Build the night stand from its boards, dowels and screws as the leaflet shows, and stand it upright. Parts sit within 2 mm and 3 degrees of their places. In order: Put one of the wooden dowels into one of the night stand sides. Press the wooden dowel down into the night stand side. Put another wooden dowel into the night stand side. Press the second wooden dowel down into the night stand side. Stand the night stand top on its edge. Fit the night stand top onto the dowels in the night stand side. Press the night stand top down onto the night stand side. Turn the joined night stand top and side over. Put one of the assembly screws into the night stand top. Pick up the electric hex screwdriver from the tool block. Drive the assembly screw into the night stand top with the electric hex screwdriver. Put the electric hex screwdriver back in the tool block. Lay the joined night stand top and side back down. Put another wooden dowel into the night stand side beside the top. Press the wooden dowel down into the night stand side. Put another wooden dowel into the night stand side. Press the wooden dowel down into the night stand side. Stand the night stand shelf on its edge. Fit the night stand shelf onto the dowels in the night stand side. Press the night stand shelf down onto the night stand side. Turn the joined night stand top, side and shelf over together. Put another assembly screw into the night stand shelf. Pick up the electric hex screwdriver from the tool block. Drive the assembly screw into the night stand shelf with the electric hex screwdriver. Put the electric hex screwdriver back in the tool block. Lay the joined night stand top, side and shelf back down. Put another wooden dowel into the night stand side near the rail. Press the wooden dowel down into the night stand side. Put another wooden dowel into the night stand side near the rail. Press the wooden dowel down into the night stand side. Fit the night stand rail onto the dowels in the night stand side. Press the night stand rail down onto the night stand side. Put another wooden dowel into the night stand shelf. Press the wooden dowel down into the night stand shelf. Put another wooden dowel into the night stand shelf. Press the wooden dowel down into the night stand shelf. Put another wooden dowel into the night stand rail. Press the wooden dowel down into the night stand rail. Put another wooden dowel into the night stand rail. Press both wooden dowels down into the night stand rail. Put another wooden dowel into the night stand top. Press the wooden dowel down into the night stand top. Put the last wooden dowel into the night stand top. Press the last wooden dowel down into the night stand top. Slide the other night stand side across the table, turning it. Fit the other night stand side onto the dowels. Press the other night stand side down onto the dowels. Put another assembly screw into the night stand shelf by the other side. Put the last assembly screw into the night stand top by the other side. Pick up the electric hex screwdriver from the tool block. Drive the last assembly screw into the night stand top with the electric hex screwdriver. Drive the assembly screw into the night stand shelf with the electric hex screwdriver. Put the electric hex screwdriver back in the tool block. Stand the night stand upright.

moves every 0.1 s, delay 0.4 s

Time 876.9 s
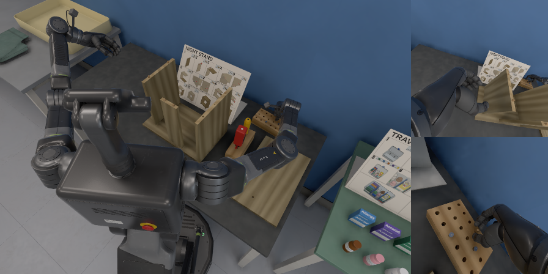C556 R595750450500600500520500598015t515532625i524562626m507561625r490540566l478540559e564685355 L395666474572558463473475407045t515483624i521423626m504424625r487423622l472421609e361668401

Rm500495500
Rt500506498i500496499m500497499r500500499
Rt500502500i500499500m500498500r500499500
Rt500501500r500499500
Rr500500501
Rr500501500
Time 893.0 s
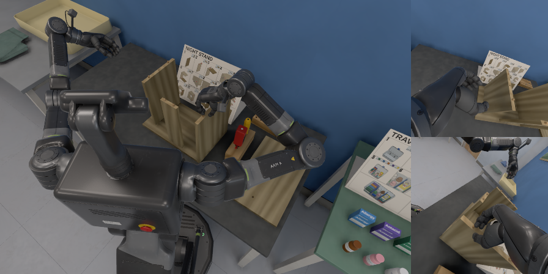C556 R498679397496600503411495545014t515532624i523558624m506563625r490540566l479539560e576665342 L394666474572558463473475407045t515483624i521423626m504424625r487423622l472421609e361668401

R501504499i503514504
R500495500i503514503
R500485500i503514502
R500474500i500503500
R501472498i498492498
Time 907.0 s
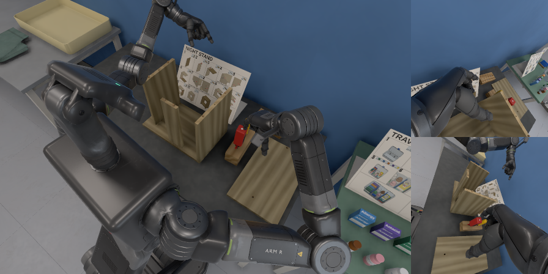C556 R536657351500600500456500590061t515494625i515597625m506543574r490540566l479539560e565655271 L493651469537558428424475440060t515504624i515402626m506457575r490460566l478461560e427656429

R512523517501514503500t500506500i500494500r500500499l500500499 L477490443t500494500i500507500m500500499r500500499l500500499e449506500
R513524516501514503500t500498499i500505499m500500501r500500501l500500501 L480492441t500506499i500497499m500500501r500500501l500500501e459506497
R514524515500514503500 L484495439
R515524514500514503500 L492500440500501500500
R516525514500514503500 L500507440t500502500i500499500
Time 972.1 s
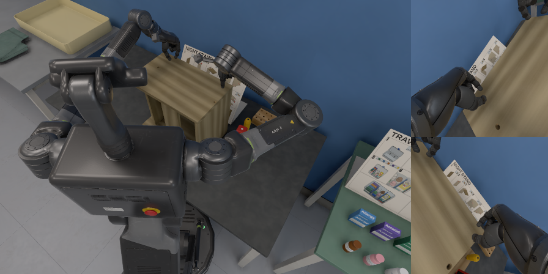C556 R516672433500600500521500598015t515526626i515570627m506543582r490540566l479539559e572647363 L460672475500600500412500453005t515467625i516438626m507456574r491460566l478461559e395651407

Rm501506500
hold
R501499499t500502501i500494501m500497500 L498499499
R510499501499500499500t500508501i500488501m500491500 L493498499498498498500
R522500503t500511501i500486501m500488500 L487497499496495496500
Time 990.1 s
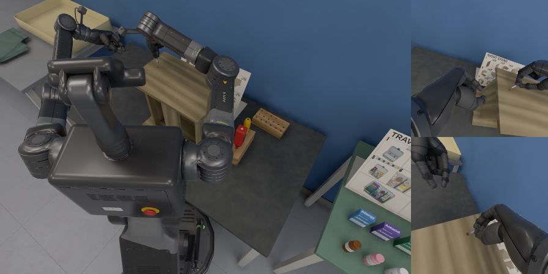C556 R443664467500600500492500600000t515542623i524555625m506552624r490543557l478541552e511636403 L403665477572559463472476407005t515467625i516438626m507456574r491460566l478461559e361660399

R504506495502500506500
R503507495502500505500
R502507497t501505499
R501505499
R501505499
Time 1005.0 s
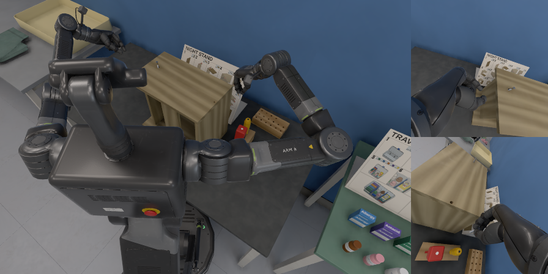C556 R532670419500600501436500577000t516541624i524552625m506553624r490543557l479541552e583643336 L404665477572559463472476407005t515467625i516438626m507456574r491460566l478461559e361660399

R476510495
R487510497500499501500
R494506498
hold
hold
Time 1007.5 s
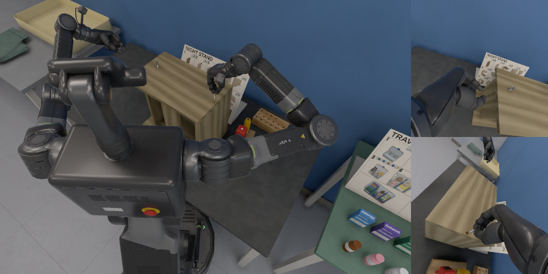C556 R508664413500600500429500571000t516541624i524552625m506553624r490543557l479541552e579646349 L403665477572559463472476407005t515467625i516438626m507456574r491460566l478461559e361660399

R499506498
R499505499
R500505499
R500507499
R500508499
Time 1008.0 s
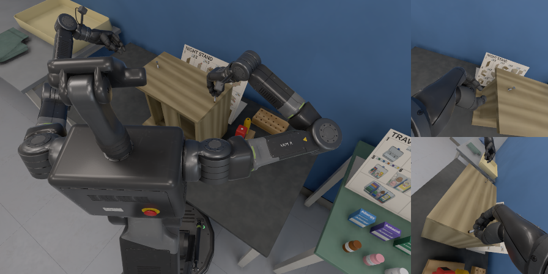C556 R508667412502600507429496571000t516541624i524552625m506553624r490543557l479541552e580646345 L403665477572559463472476407005t515467625i516438626m507456574r491460566l478461559e361660399

R499507499
R499505499
R499503499
hold
hold
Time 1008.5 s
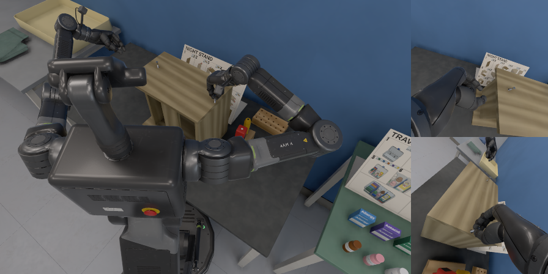C556 R508671412502600507429496571000t516541624i524552625m506553624r490543557l479541552e581647344 L403665477572559463472476407005t515467625i516438626m507456574r491460566l478461559e361659399

hold
Rt500502499i500501500
Rt499491502i501513503m501506502r500497503l500500501
Rt499475504i501525505m500525505r500495526l503495512
Rt500458502i499540501m500538504r497519557l502500538
Rt501461499i497533498m498545499r496557559l497530553
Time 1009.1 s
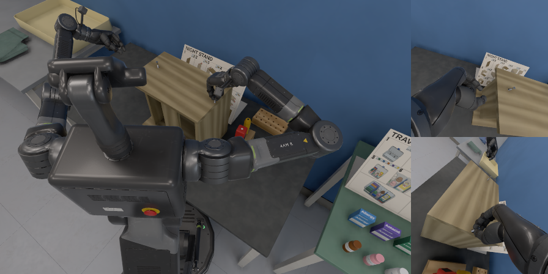C556 R508672412502600507429496571000t516542624i524552625m506553624r490543557l479541552e581647343 L403665477572559463472476407005t515467625i516438626m507456574r491460566l478461559e361659399

Rt501472496i497521496m498530496r497568535l487564537
Rt500484497i498513497
Ri499512497l499534495
Rm500502500r501505499l501511495
Rl501506497
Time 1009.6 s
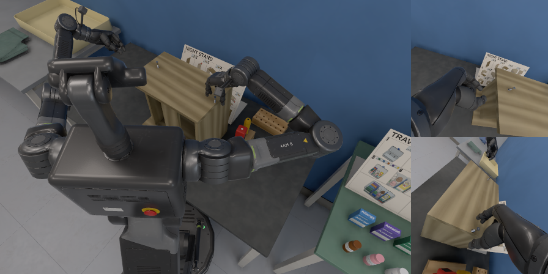C556 R508672412502600507429496571071t515503627i523589628m506590629r488559615l479541592e581647343 L403665477572559463472476407005t515467625i516438626m507456574r491460566l478461559e361659399

hold
hold
hold
hold
hold
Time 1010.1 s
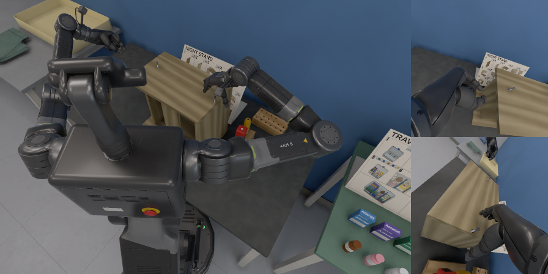C556 R508672412502600507429496571096t515488623i521604625m504607626r488606622l472602603e581647343 L403665477572559463472476407005t515467625i516438626m507456574r491460566l478461559e361659399

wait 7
L499499497 B501501499
R500499498 L498499495500499500500 B502503497
R500499498500499500500 L497499493500498500500 B504505494
R500499497500498500500 L495499491500498500500 B505507492
R500499496500497500500 L495499488500498500500 B507508489
R500499496500497500500 L494500485500498500500e485513489 B508510487
R501498495500497500500 L494499484500497499500 B509511486
R501498495500497500500 L494499483500497499500 B510512486
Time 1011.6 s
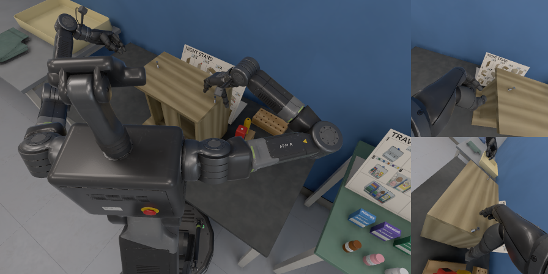C556 R508672412501600507430496571096t516488623i521604625m504607626r488606622l472603603e580647343 L404665477572559463473475407005t515467625i516438626m507456574r491460566l478461559e360661400

R501498495500497500500 L493498482500497499500 B510512485
R501499495500497500500 L494499482500497500500 B510512485
R502499496500497500500 L494499483499497500500 B509511486
R502499495500497500500 L495498485499497500500 B508510487
R502500496500497500500 L496498486500498500500 B507509489
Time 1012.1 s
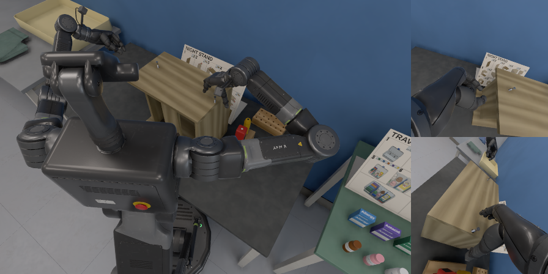C556 R507672412501600507430496571096t516488623i521604625m504607626r488606622l472603603e576646339 L403665477572559464473476407005t515467625i516438626m507456574r491460566l478461559e352668403

R501500496 L497499488500498500500 B506507491
R500499497500499500500 L497499491 B504505493
B503503496
R501499498
L500498498
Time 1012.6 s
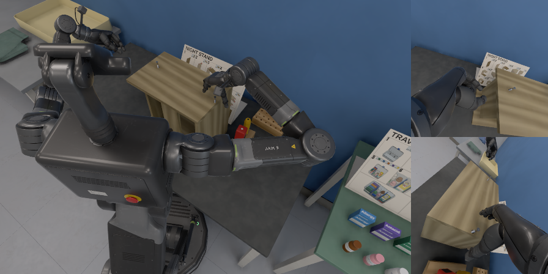C556 R507672412501600507429496571096t516488623i521604625m504607626r488606622l472603603e572645335 L403665477572559463473475407005t515467625i516438626m507456574r491460566l478461559e344673407

hold
R500499498
hold
hold
hold
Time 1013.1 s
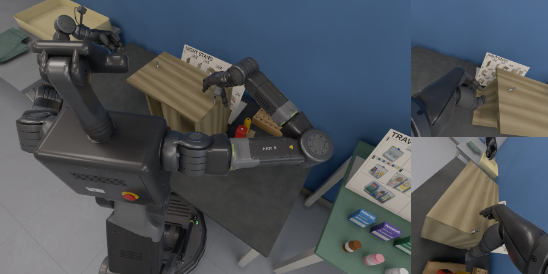C556 R507672412501600506430496571096t516488623i521604625m504607626r488606622l472603603e571645334 L403665477572559463473475407005t515467625i516438626m507456574r491460566l478461559e342674409

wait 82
R500497499t499503501i500499500m500499500l500499501
R500489499t499511502i500494501m500493500r500494500l500495503
R501479498t500516501i500489500m500488499r500489500l500491505
R509472493502500498500m500489499r500489500
R520472486504499497500t500507499i500496498m500489500r500489500
R534483477506499495500m500494500r500496500l500497501
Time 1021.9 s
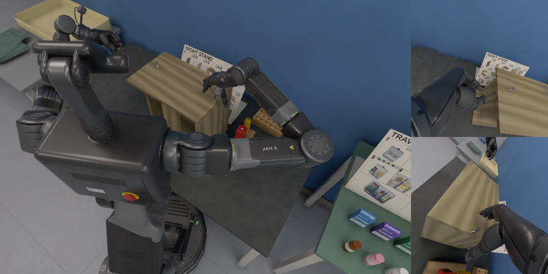C556 R507672412501600506430496571096t515488623i521603625m504607626r488606622l472603603e571645334 L403665477572559463473475407005t515467625i516438626m507456574r491460566l478461559e342674409

R544495471508499494500t500502500m500499500r500496500
R550503467509499492500t500500501i500497500m500498500
R551504467509499492500e479464420
R551505469509499492500
R551507473509500492500t500500499
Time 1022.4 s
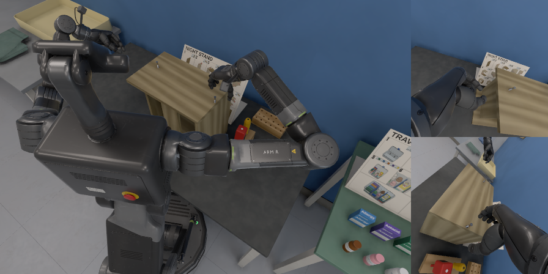C556 R514662408505599511429496570071t515505624i521592625m504590625r488591622l472591608e572640326 L403665477572559463473475407005t515467625i516438626m507456574r491460566l478461559e342674409

R549517484509503491500t500500499
R546527497510506489500
R543536507510508488500
R541541509510509486500
R538542505510507485500
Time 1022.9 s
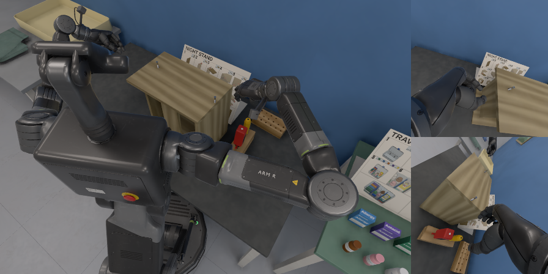C556 R539664393517595526428494569068t515505625i521589625m504589625r488590622l473588609e562625290 L403665476572559463473475407005t515467625i516438626m507456574r491460566l478461559e342674409

R534542499511505484500
R529538490511501483500
R523535482512498482500
R514528474512494483500
R506523468512491486500
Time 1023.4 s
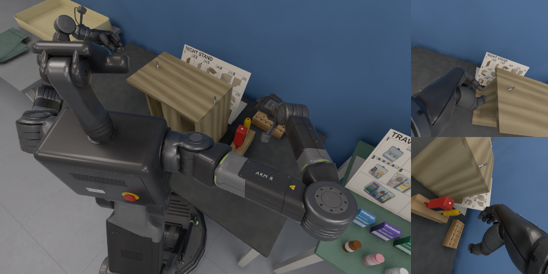C556 R561681394539584537435496576069t515505624i521589625m504589625r488589622l473588609e558623284 L403665476572559463473475407005t515467625i516438626m507456574r491460566l478461559e342674409

R496515461511489488500
R486509459512487491500
R473509462513486493500
R463514468513487493500
R456524482513492492500
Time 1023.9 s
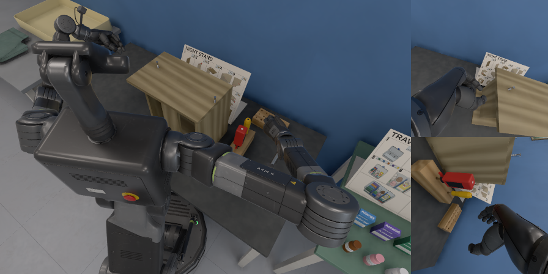C556 R572696385557562554431500573069t515505624i521589625m504589625r488589622l473588609e555616282 L403665476572559463473475407005t515467625i516438626m507456574r491460566l478461559e342674409

R453531494513495491500
R456532503511498492500
R462528504509498493500e523540523
R466526504508498493500e535533554
R468526507507498493500e542533584
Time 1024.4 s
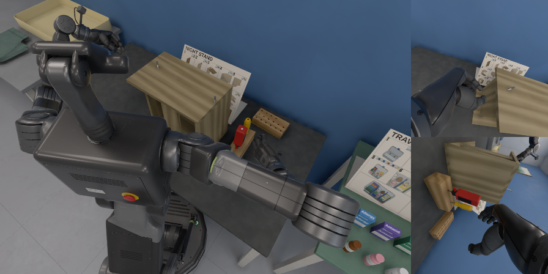C556 R559702369551541575418497557068t515505624i521589625m504589625r488589622l473588609e552615280 L403665476572559463473475407005t515467625i516438626m507456574r491460566l478461559e343674409

R469526512506499493500e534542596
R470524519504500495500e518547583
R472519528503500497500e506543562
R476515532502500498500e499535538
R482509528e497524520
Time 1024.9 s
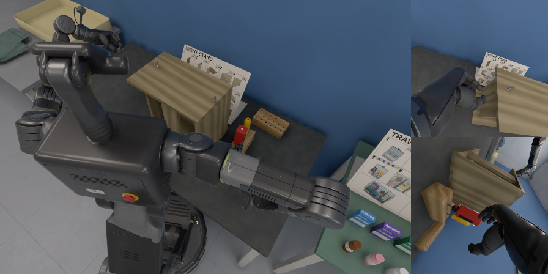C556 R540715371552521583416498554068t515505624i521589625m504589625r488589622l473588609e566635297 L403664476572559463473475407005t515467625i516438626m507456574r491460566l478461559e342674409

R488506519e498514509
hold
R498500503
hold
hold
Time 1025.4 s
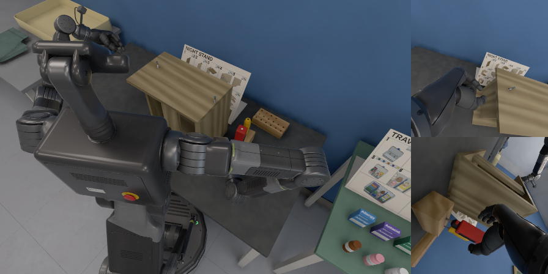C556 R529724383553513584416500554068t515505624i521589625m504589625r488589622l473588609e570653325 L403665477572559463473475407005t515467625i516438626m507456574r491460566l478461559e343674409

hold
R500499500
R500499501
hold
hold
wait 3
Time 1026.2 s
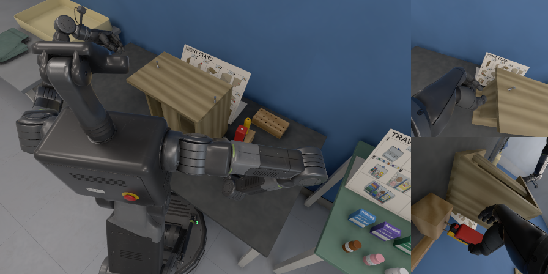C556 R527725386553514584415500553068t515505624i521589625m504589625r488589622l473588609e570655325 L403665476572559463473475407005t515467625i516438626m507456574r491460566l478461559e342674409

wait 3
R504500505
R508501511
R513502519e501496497
R516503524
R518503526
R518502527500500501500
R516502525
R514502523
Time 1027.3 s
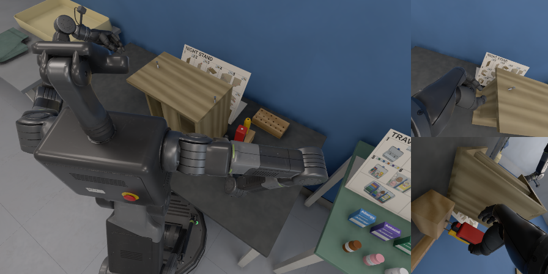C556 R530726390553514584415500553068t515505624i521589625m504589625r488589622l473588609e570654325 L403665476572559463473475407005t515467625i516438626m507456574r491460566l478461559e343674409

R512501519
R511500517
R508500513
R506500510
hold
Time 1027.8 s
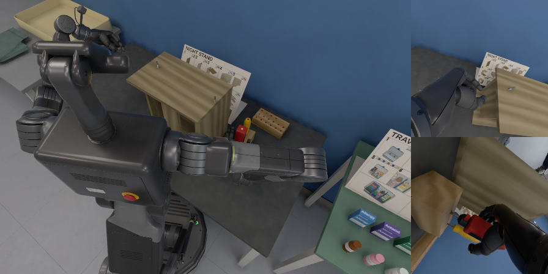C556 R538727402553514584415499553068t515505624i521589625m504589625r488589622l473588609e570653326 L403665477572559463473475407005t515467625i516438626m507456574r491460566l478461559e342674409

Rl500503499
Rl500504499
hold
hold
hold
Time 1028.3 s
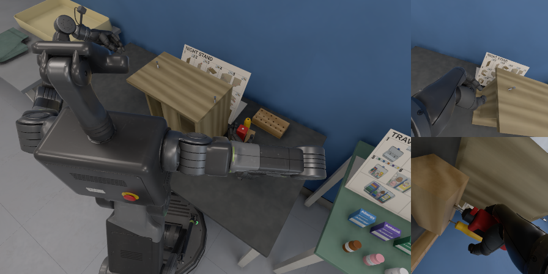C556 R542728408553514584415500553068t515505624i521589625m504589625r488589622l473589609e570653328 L403665476572559463473475407005t515467625i516438626m507456574r491460566l478461559e342674409

Rt500505500i500496500m500496500r500497500l500498501
Rt500506500i500495500m500495500r500496500
Rt500506500i500494500m499495500r500496500
Rt500506500i500495500m499495500r500496500l500501500
Ri500495500m500495500r500495500l500501500
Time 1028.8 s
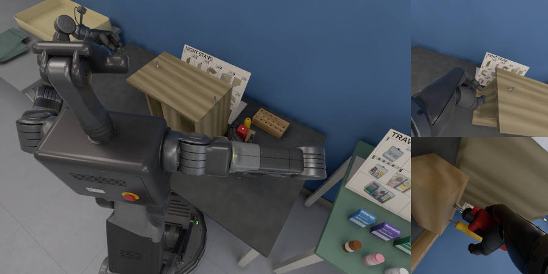C556 R542728408553514584415500553068t515505624i521589625m504589625r488589622l473592608e570653328 L403665476572559463473475407005t515467625i516438626m507456574r491460566l478461559e342674409

Rt500504500i500495500m500495500r500495500
Rt500504500i500495500m500495500r500495500
Rt500504500i500495500m500495500r500495500
Ri500495500m500495500r500495500
Rt500503500i500495500m500495500r500495500
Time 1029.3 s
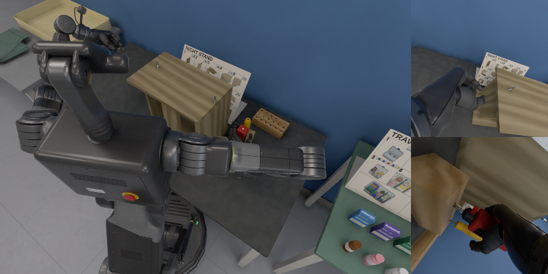C556 R542728408553514584416500554052t515513624i521581625m504581625r488583622l472591609e570653328 L403665477572559463473475407005t515467625i516438626m507456574r491460566l478461559e342674409

Rt500503500i500495500m500495500r500494500
Rt500503500i500495500m500495500r500494500
Rt500503500i500495500m500495500r500494500
Rt499503500i500495500m500495500r500494500
Rt499503500i500495500m500495500r500494500
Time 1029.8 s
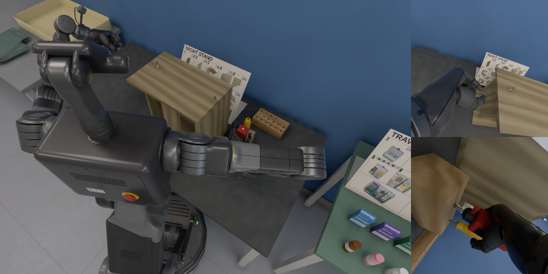C556 R542728408553514584415500553039t515518624i521573625m504573625r488575622l472592608e570653328 L403665477572559463473475407005t515467625i516438626m507456574r491460566l478461559e343674409

Rt500503500i500495500m500495500r500494500
Rt500503500i500495500m500495500r500494500
Rt500503500i500495500m500495500r500494500
Rt500504500i500495500m500495500r500494500
Rm500495500r499494500
